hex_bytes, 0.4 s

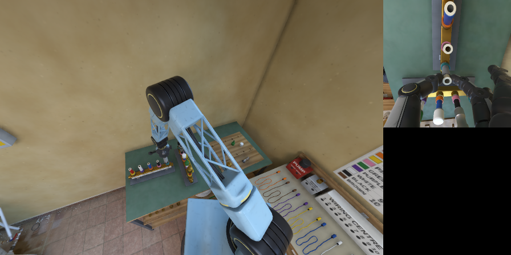R -209 920 524, -2 100 7, -32 -7 95, 12, tips 0 -19 176, 30 100 173, 0 15 178, -30 100 174. Base. Head 3 47. Camera 1104, 0 73 68, 100 0 0

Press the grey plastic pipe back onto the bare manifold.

80380081F800800800E6A8007CD80B80080080080082F808800800800800800800800800
